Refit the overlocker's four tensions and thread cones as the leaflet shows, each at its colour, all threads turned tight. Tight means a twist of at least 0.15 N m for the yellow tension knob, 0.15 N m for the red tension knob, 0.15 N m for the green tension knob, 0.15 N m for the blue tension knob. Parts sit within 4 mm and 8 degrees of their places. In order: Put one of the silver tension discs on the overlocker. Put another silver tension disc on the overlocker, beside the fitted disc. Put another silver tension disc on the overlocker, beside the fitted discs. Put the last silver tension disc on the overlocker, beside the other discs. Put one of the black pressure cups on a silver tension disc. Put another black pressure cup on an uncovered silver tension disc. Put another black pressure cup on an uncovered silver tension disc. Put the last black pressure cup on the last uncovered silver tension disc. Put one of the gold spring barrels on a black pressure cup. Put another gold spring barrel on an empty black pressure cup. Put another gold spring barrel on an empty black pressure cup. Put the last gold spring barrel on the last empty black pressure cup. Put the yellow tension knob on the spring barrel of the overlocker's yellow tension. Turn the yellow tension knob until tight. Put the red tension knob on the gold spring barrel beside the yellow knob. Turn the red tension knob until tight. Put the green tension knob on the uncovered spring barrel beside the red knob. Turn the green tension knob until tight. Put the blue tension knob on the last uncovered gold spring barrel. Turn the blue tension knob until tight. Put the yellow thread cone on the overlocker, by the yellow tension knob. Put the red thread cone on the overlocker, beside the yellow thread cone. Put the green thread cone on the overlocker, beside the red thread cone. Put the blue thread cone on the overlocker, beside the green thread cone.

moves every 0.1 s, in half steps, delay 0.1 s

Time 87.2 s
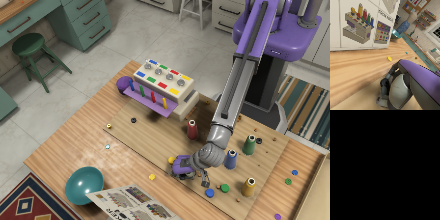C553 R490754353500600500401500517005t518530604i518565604m507534582r492530574l483531566e529699376

Rm500499496r500499496l501499496
Rm500499496r500499496l501499496
Rm500499496r500499496
Rm500499496r500499496l500500498
R500498503m500499496r500499496l500501498
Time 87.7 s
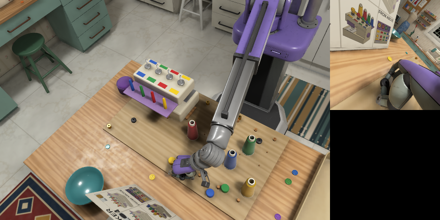C553 R490754353500600500401500517004t518530604i518565605m507532576r492529570l484529560e529699376

R500488503
R500474503m500500497r500500496l500501499
R500456507500496500500
R499442516500492500500m500501498l500501499
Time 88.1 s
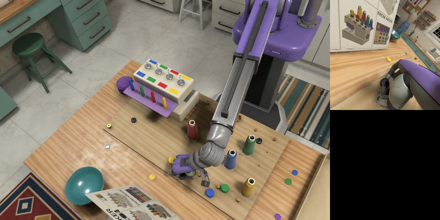C553 R490751354500600500401500517003t518530604i518565604m507532572r492528566l483530558e529695377

R497428532500482500500
R497422550500474500500m500501498r499500497
R497420562500466500500
R496424568500462500500
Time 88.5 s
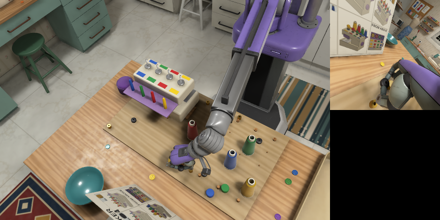C553 R490737361500600500400500503004t518530604i518565604m507533570r492528564l483531557e530682390

R494430572500462500500
R494434572500462500500
R494440572500462500500
R495440574500460500500
